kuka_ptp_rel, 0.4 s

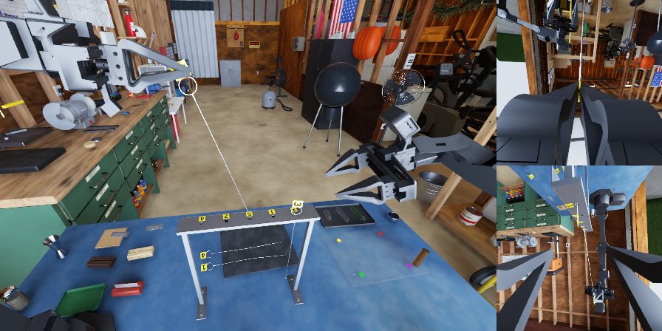R joints 32 -18 89 56 72 -60, 268 -150 447, -2 92 -40, -100 -3 -2, 66. L joints 68 -8 42 -3 62 1, 209 115 662, 40 -91 -10, 91 40 0, 1. Head 4 32. Camera -71 6 691, 85 6 -53, 7 -100 0

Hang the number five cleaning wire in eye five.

L: PTP_REL {A1 1.31, A2 -3.07, A3 7.55, A4 -1.70, A5 -4.42, A6 1.41}
L: GRIP(0.2)
